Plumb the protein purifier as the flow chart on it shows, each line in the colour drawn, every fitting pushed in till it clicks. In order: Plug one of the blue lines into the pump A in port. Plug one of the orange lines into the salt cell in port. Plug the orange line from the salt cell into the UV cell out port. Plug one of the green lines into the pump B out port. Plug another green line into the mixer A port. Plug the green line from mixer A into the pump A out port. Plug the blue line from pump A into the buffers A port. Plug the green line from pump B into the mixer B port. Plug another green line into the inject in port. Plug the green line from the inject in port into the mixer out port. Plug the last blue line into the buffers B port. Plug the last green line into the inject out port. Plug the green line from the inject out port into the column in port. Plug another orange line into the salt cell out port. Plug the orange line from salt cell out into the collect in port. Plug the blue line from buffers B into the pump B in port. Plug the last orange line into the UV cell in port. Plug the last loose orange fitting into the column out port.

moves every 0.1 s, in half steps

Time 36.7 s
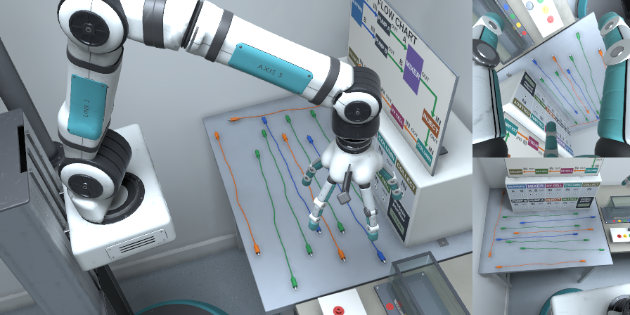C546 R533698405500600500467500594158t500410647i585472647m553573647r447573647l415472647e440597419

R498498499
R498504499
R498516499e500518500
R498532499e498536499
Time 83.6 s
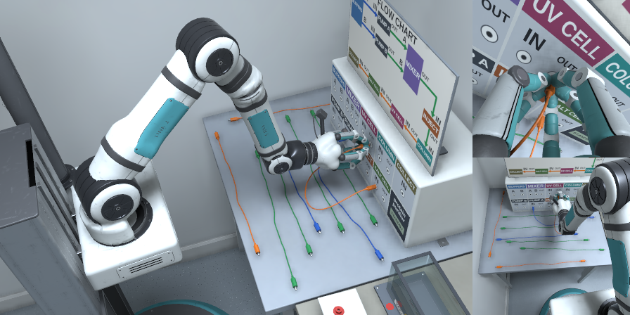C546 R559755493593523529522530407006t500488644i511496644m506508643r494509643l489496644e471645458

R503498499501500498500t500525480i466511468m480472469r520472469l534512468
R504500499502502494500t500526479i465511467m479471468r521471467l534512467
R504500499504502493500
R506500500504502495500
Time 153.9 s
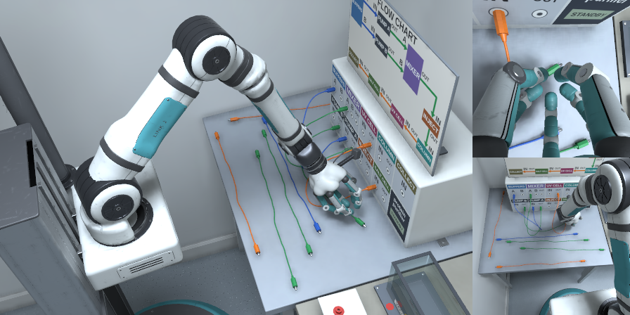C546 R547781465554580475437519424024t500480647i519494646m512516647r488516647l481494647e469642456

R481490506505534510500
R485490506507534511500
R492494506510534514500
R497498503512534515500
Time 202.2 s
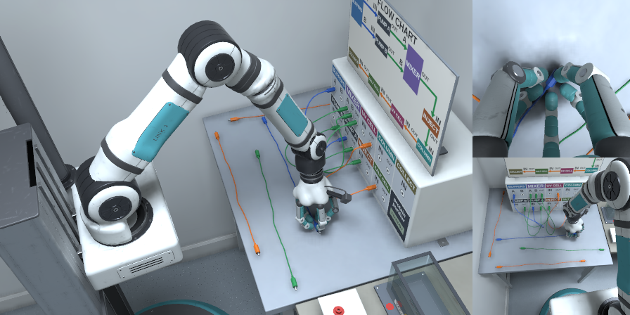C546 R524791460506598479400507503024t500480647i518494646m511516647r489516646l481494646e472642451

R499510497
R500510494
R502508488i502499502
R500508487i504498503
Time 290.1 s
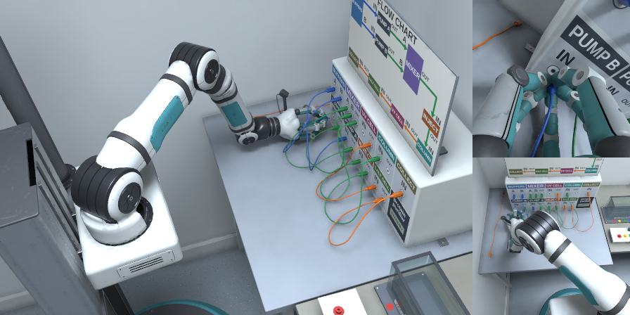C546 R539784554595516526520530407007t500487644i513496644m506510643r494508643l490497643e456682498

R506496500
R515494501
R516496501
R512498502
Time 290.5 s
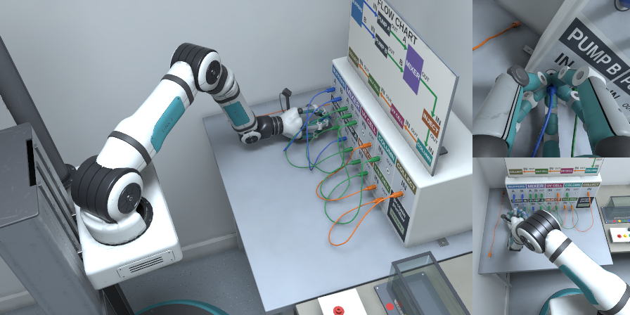C546 R541783554595516526520530407007t500487644i513496644m506510643r494508643l490497643e457683497

R508496501
R506496500
Rt500512493i481506487m490485488r510487489l517505488
Rt500514491i479507484m488483485r512484486l520506485
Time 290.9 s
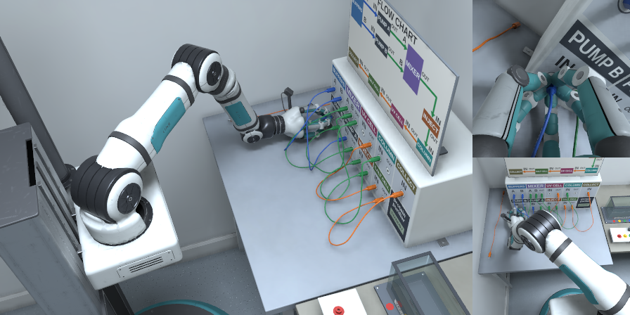C546 R542783555595516526520530407006t500487644i512496644m506509643r494508643l490497643e457683497

Rt500516489i476508482m487481483r513482484l522507483
Rt500517489i475508481m486480482r514481483l523507482
R503498499t500520486i471510476m484477477r516478478l527508477
R505500497t500525481i466511468m480472470r520474470l533510469
R507502498t500526480i465512467m480471468r520473469l533510468
R507502498l533510468
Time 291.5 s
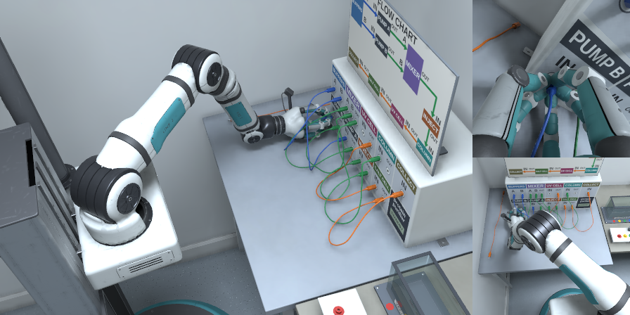C546 R543783555595515526520530407005t500488644i512496643m506509642r494507642l490497643e457684497

R509502499
R511504499
R515504501
R518504502
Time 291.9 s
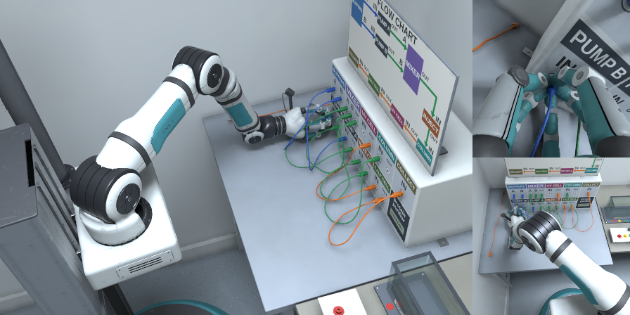C546 R543784555595515526520530407005t500488644i512496643m506509642r494507642l490498643e458685497

R520504503501500503500
R520504503
R520504503
R522504503
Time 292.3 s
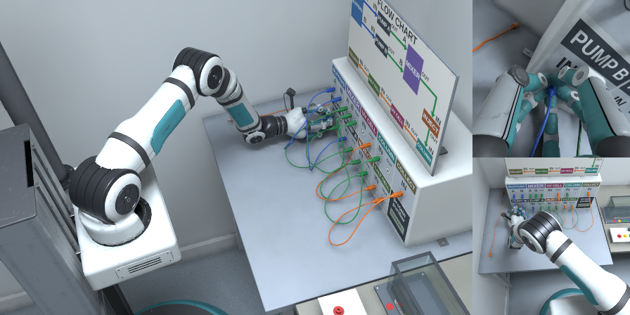C546 R544784555595515526521531407005t500488643i512496643m506509642r494508642l490498643e458686497

hold
hold
R510500501
R503498499t500520486i473509478m484477478r516478478l527508477
R501498498t500507496i489504494m494491494r506492494l510503494
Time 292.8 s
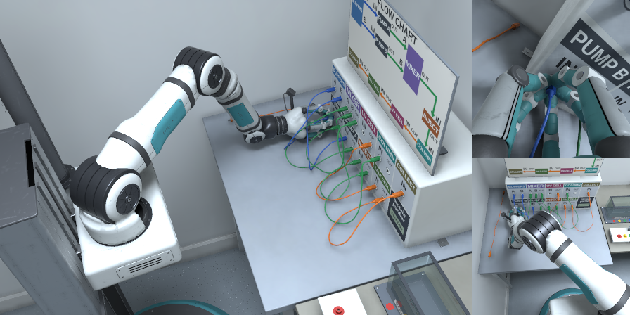C546 R544784555595515526520531407006t500488643i512496643m506509642r494508642l490498643e458685497

R501498498t500499500i499500500m500499500r500499500l501500500
Ri500500499m500500499r500500499l500500499
R501498498t500500499i500500499m500500499r500500499l500500499
Rt500500499i500500499m500500499r500500499l500500499
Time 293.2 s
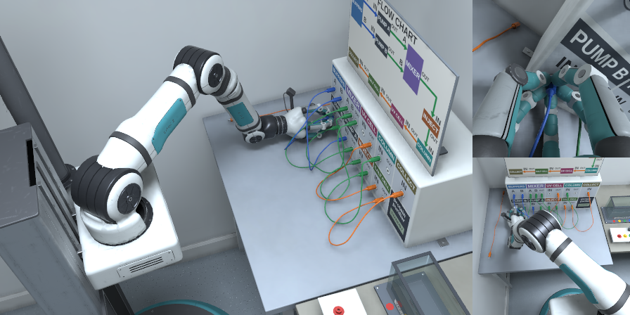C546 R544784555595516526520531407010t500486644i514495643m507511643r493509643l488497644e458685497

R497498497t500498500i502500500m501502500r499502500l498499500
R493496496t500498500l498499500
R487496494t500498500
R481496494i501500500m501501500r499502500l498499500
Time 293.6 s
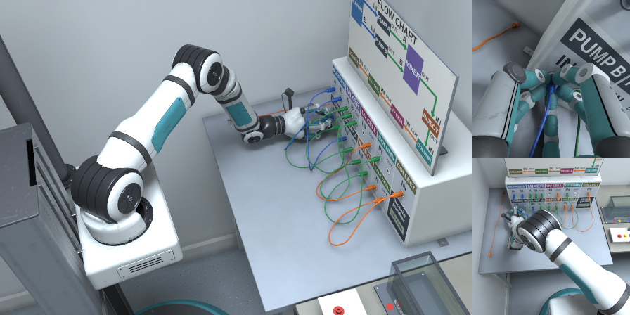C546 R542784554595516526520531407014t500484644i516495643m508513643r492511643l486496644e457684497

R479496493t500497502i503499502m503503502r497504502l495498502
R485494495497500503500t500496502i504499502m504504502r496505502l494498502
R489492496495502509500t500496502i504498502m504504503r496505503l495498502
R489490494492502518500t500497501i503499502m503503502l496498502
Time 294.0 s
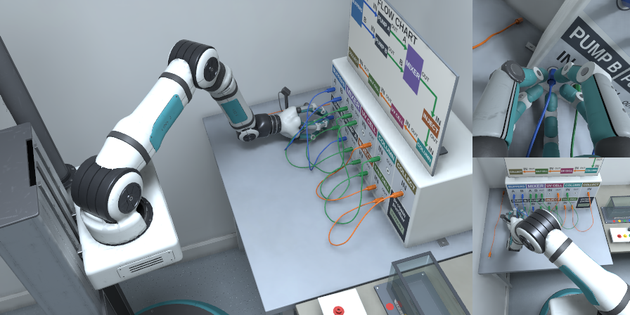C546 R539783554594521525518529406025t500480646i519494645m512517645r488516645l481494645e456680497

R485486495491502527500t500498501
R481480494491502533500t500498501i502500501r499502501
R479480493491502535500
R477480492489498532500i501500500
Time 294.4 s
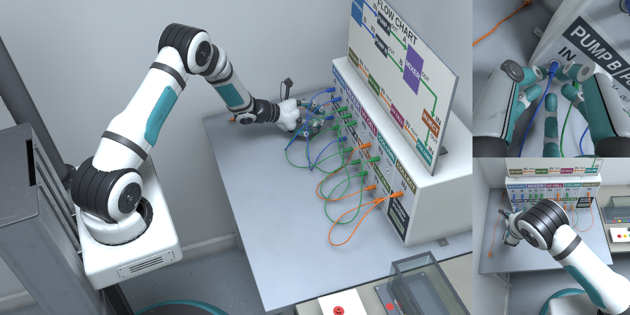C546 R535781553587545522511526404028t500478647i521493647m513518646r487518646l479493647e453667494

R475480492489492528500
R472478491486484523500
R469476492482476517500
R468476494480472510500
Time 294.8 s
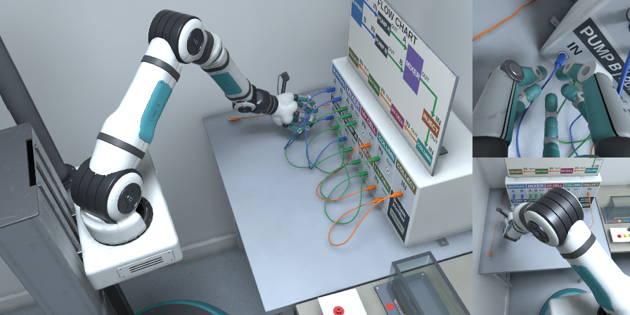C546 R528777552575560526521516404029t500478647i522493646m513518646r487518647l479493647e451655488

R468478494480470508500
R466478493481470506500
R466478493479470506500
R466478493481468506500
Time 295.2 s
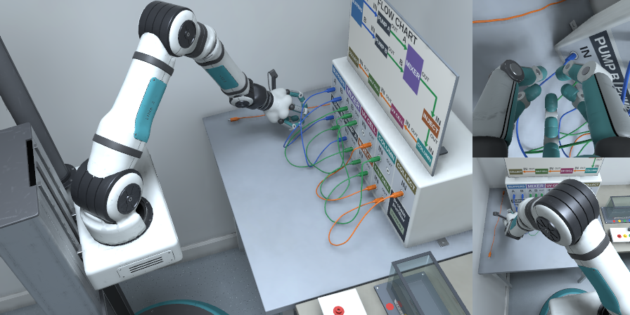C546 R520772551565568533543503410029t500478647i522493646m513518646r487518647l479493647e449646482

R466476493482468504500
R467476491482466503500
R466478493484466503500
R466478495484466503500
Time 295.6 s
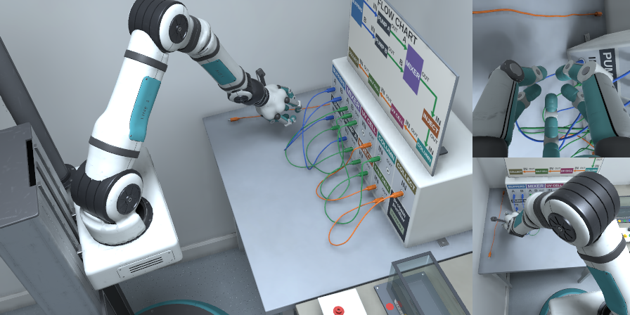C546 R513768550554574539564493424029t500478647i522493646m513518646r487518647l479493647e446639476

R465480497484466503500
R468484500487466502500
R471488505487466500500
R471492511487464500500
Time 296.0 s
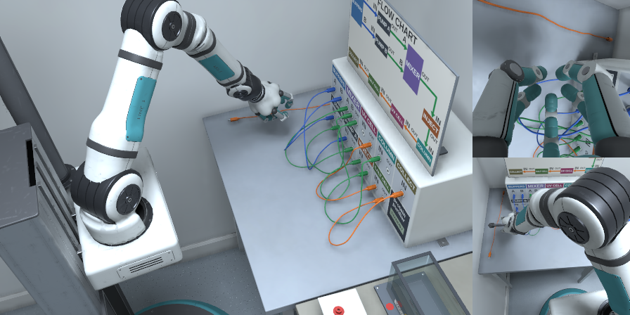C546 R506766551544579543580487441029t500478647i522493646m513518646r487518647l479493647e444635472

R471494518487464500500
R470498520488464498500
R470498520489464496500
R470498520490464499500
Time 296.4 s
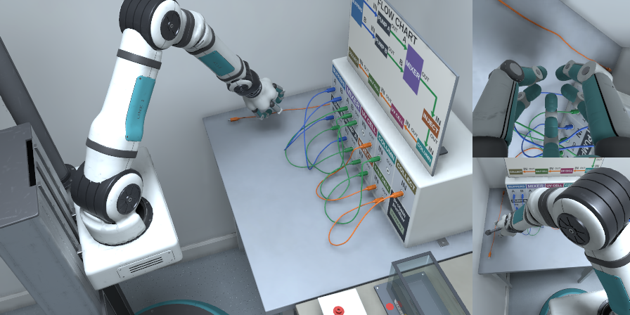C546 R499765556532583546594480471029t500478647i522493646m513518646r487518647l479493647e444634472

R472496520491464501500
R472498520489464501500
R472498520490464499500
R472496520492464497500
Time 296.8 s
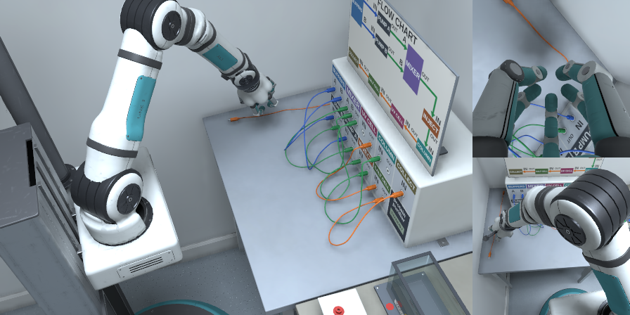C546 R493765561519586547598479499029t500478647i522493646m513518646r487518647l479493647e444635474

R473496518494464498500
R473498518492462497500
R473500518493462496500t500502500i499500500m500499500r501499500l502501500
R476504515495464496500t500503499i497501499m499498499r502497499l503501499
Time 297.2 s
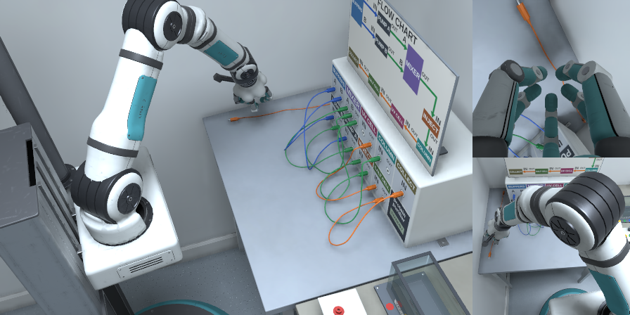C546 R486766566508588546593477527028t500478647i521493646m513517646r487518647l480493647e444637475

R479508512492464497500t500508496i489503495m494491495r507491495l511504495
R482514509492464499500t500501500i498500500m499499500r501499500l501500500
R484520505492464499500t500504499i495501498m497496498r503496498l505502498
R486522504492464499500t500497502i504499503m503504503r497503503l496499503
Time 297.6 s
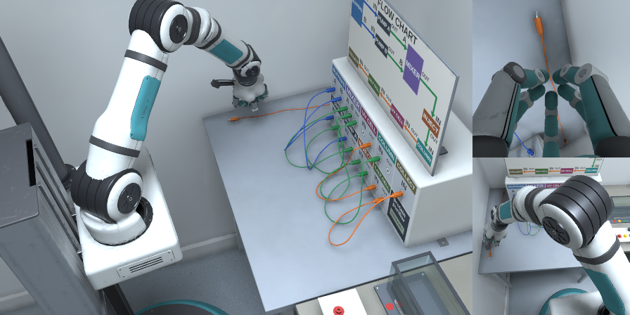C546 R482770568497591541582479553017t500483645i516495645m510513644r490513645l485495645e446641479

R486522504492462499500i503499502m502503502l497499502
R487522502494462498500r498503502
R487522502494464498500
R488522504494464500500
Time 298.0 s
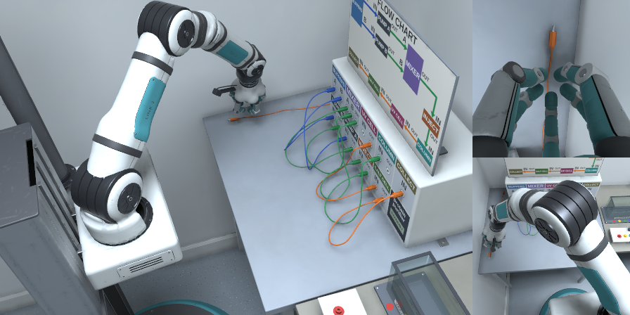C546 R480775569487593534563481575024t500480646i519494647m512516646r488516647l482494647e448647483

R489520507496462501500
R493516508496462499500
R495512509498464499500
R494512511498464499500
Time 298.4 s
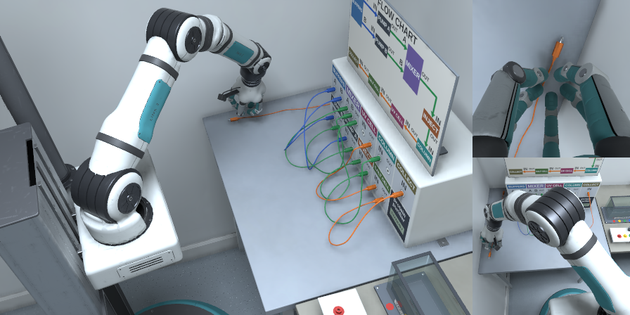C546 R478779571479594526539484591024t500480647i519494647m512516646r488516647l482494647e450653487

R496510513499462497500
R496508513501466498500
R495508509501470498500
R496506505500478500500
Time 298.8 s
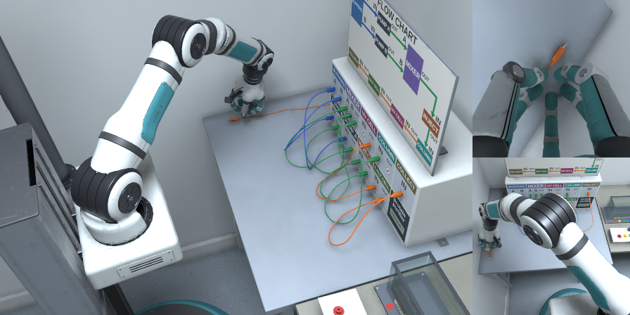C546 R477782574474595520515484598024t500480647i519494647m512516646r488516647l482494647e452660491

R499502504500486500500
hold
hold
hold
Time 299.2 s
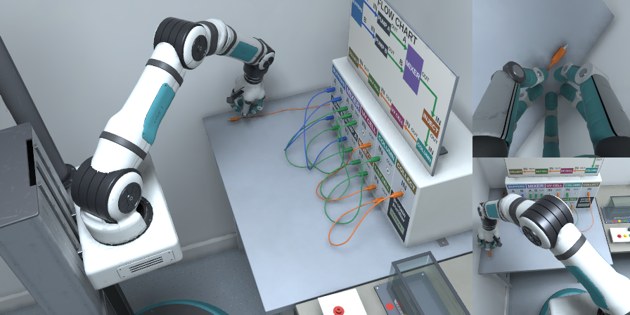C546 R477782574473595519511484598024t500480647i519494647m512516646r488516647l482494647e452662492

R475510494508508494500
R453524489516514489500
R459528491513512492500
R477526499
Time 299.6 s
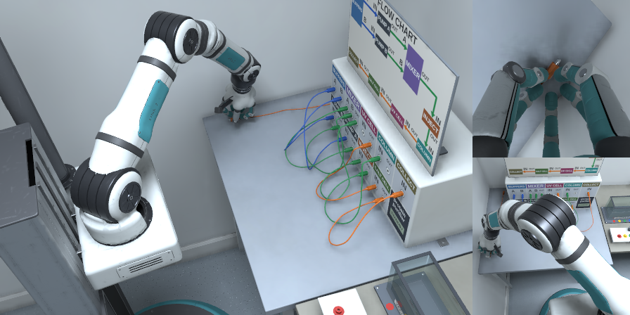C546 R470787573480594528517475595024t500480647i519494647m512516646r488516647l482494647e448657491

R492522504
R497514503
R497510501
R498508499
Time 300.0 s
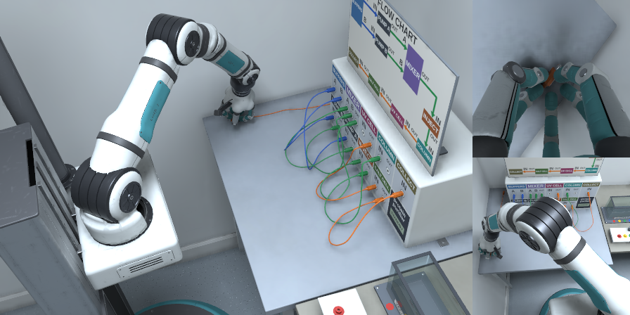C546 R469790574480594528517475595024t500480647i518494646m512516646r488516647l482494647e448659492

R494508498
R490506499
R488506498i502499502
R489506496500498500500t500502500m499499500r501498500l502501500
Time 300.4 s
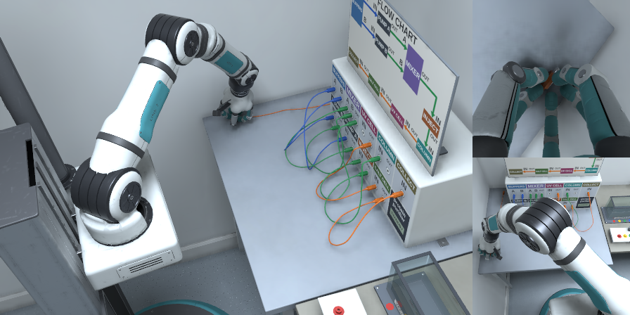C546 R468791574479594528517475595024t500480647i514495644m512516646r488516647l481494647e448660493

R492506497498496512500t500501500i504499502m499500500r501499499l502500499
R498506499496492524500t500504498i501500501m497496498r504495497l506502497
R504500499497490528500t500505497i494502497m495493496r505493496l508502496
R505498497496490530500
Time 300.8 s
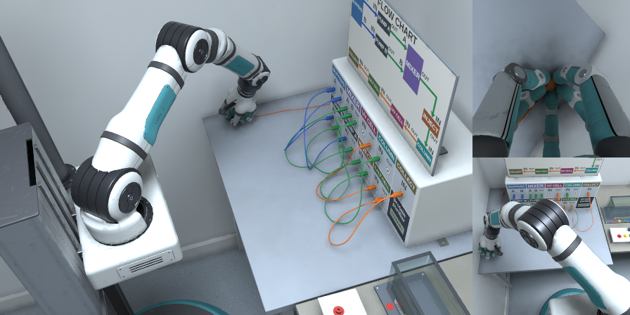C546 R468792575462589524515481597014t500485644i517495645m508512644r491513645l486495645e452666494

R505492497496490530500t500503499l506502497
R506490496497490528500t500501500m499499500l504502498
R502490494499494516500t500502500i492503496m499498499r504494497l506503497
R500490494t500502499i491503495r504493496l507503496
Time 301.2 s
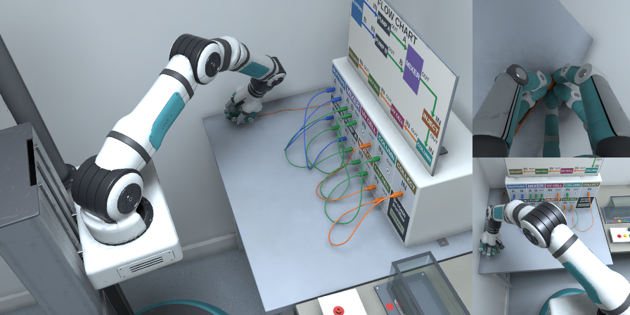C546 R468790574447583519513485598011t500487644i517494646m507509643r492513645l487495645e458675494

R497484495m498498498
R500482494500500500500
R501474490m499499499
R500468487
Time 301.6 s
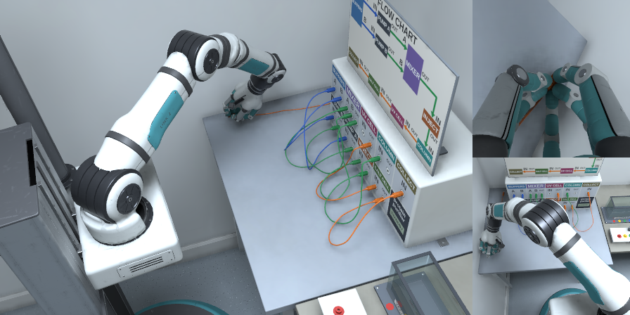C546 R468786573447583519513485598008t500488643i517494646m506507641r492512645l488495644e457672493

R501474490
hold
R499498497
hold
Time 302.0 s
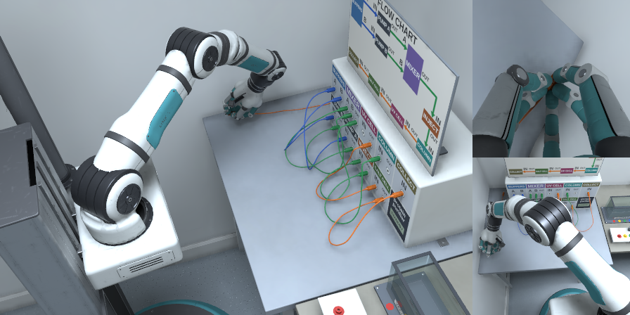C546 R468784572447583519513485598008t500488643i517494646m506507641r492512645l488495644e457669492

hold
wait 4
R500500500
R502504501
R505512504497500501500
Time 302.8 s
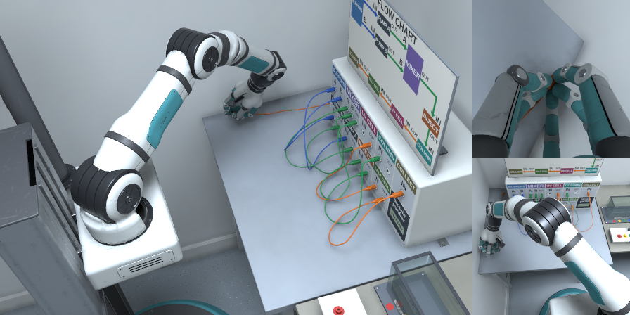C546 R469784572447583519513485598008t500488643i517494646m506507641r492512645l488495644e457670492

R506516506496500501500
R506518506
R506516506498500499500
R505512504
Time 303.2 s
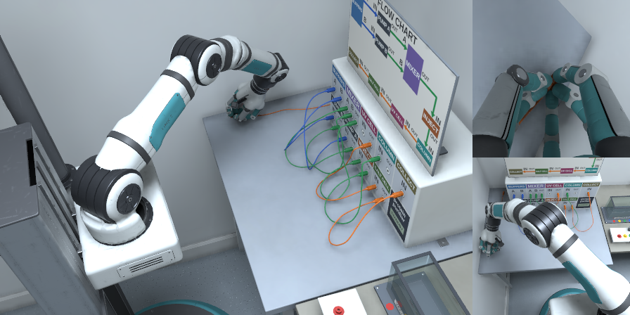C546 R470789574447583517513488598008t500488643i517494646m506507641r492512645l488495644e458676494

R502506501498502499500
R501502498t500496501i495502497m502504502r500498498l501501499
Rt500489502i504499499m507511504r495505500l492498501
Rt500484503i510497501m510515505r491510502l486496502
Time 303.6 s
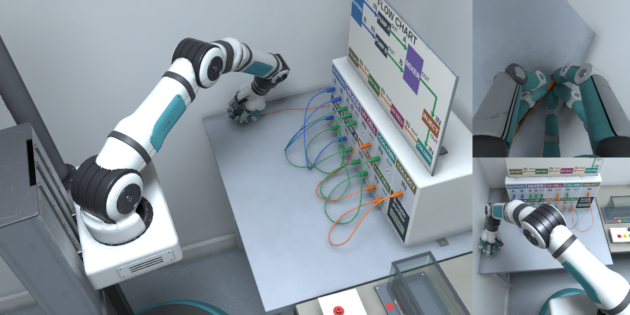C546 R471790574447583516513489598014t500484644i517494645m508511643r491513644l486495644e459678495

R501496498i511497501m509513503r491511502l485496502
R503496499m506508502r494508502l490497502
R504496499
R507496498i501500500r499501500
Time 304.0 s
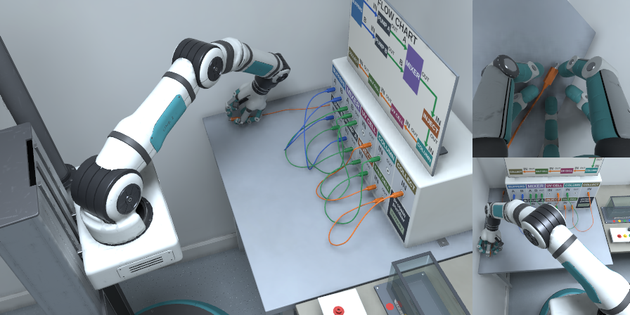C546 R471790575447583517513489598041t500472646i527491646m516523646r483523646l475492646e459678495

R509494499l496499501
R509488499
R507484498501500498500t500501500i499500500m499499500r501499500l500500501
R507484498502500494500t500505500i496501500m497496500r503496500l504501500
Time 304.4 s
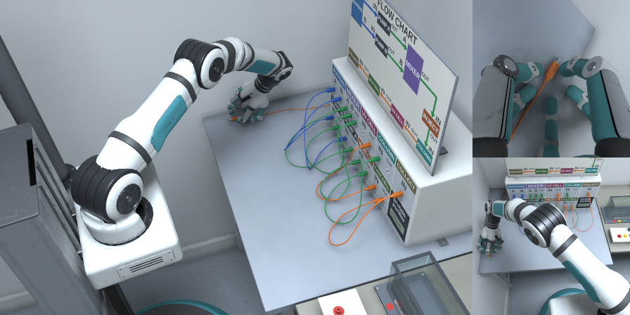C546 R474788575447583517513489598042t500471646i528491646m517523647r483523646l472491647e459678494

R505488497501502490500l505502500
R507486498501506484500t500505500i496501500m497496500r503496500l506502500
R511482497501508477500t500505500i496501500m497496500r503496500l505502500
R513478498504508474500i496501500m497496500r503496500l505502500
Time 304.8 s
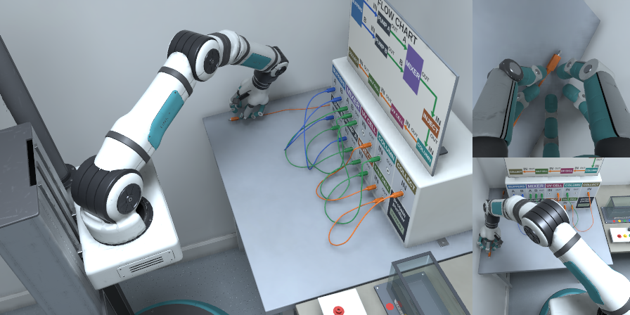C546 R476785575458589519516486598030t500478646i523492646m514519647r486519647l477493647e457670493

R513478498505506472500i496502500
R509484497503504478500t500503499i495502498m497496498r503496498l506502498
R505490497502504488500t500501500i498501500m500499500r500499500l501500500
R503494499502502494500
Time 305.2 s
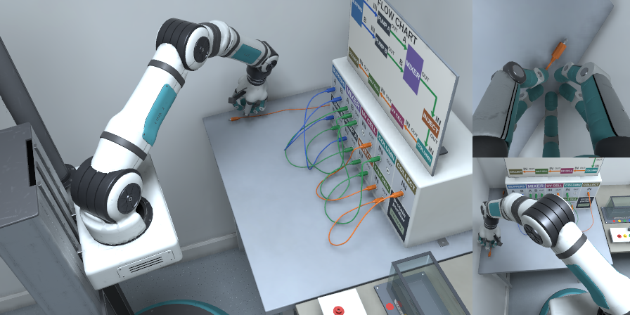C546 R479782575473593523517481597022t500481646i519494646m511515646r489515646l482495646e453662491

Rt500499501r499501501
Rt500499500m500501500
hold
R497498497
R484506492505500497500
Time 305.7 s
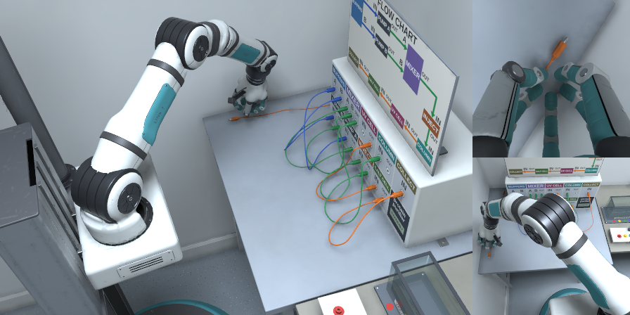C546 R479782575474594524517480597024t500480646i519494647m512516646r488516647l481494647e453661491

R470512490508502494500
R462514487511502493500
R463514490509500492500
R472520495506500496500
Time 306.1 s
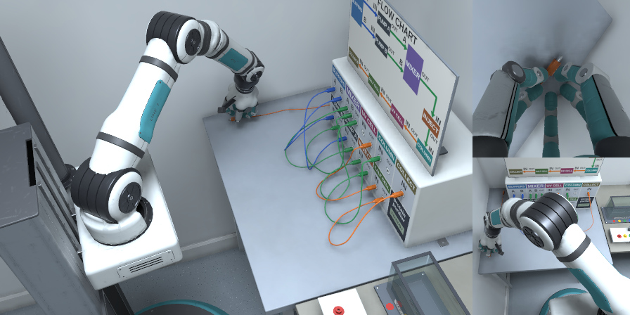C546 R471786574479593530516473595024t500480646i519494647m512516646r488516647l481494647e449657490

R482522503
R491520503
R497514503
R497510501
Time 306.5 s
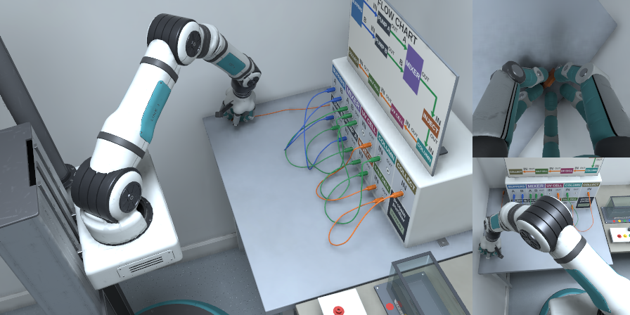C546 R470791575479593531516472595024t500480646i519495646m512516646r488516647l481494647e449659492

R497506501
R494504498
R489504494i500498501
R487504494i500497501
